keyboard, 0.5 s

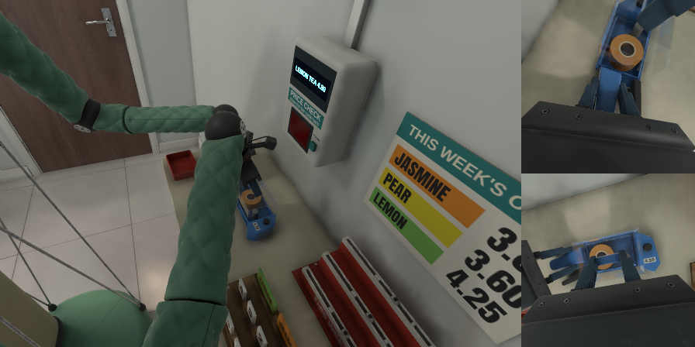R 21 516 517, 35 93 15, 41 0 -91, 39. L -3 590 609, 35 73 -58, -86 0 -52, 35. Camera 1470, 5 67 74, 100 -8 0

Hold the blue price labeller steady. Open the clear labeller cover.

R> r2 x39 L> r3 x10
